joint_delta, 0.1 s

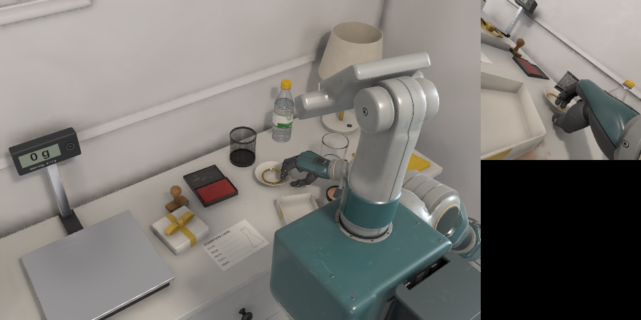R joints -10 43 5 98 97 -31 -59, 527 -298 24, 51 26 -82, 72 40 57, 20, tips 15 29 124, 24 64 125, 6 64 125, -10 40 66, -22 39 59. Torso joints 748. Camera -224 409 965, 62 -44 -65, -56 -83 2

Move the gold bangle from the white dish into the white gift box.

R516499486494489503510501t500500500i500500500m500500500r500500500l500500500
